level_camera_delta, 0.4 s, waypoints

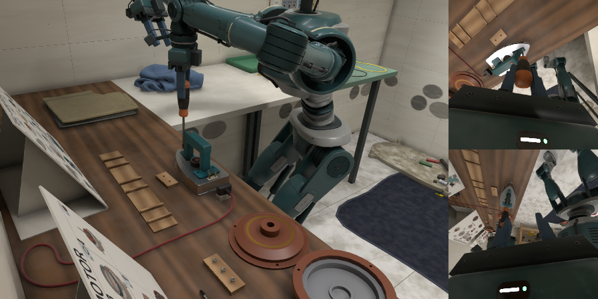R -177 242 1111, 41 83 -38, 46 17 87, 50. L -96 332 929, -1 100 1, 19 -1 98, 28. Base. Camera 558, 2 48 88, 100 -4 0

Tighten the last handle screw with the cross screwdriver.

L499499500501408499480 B500500500
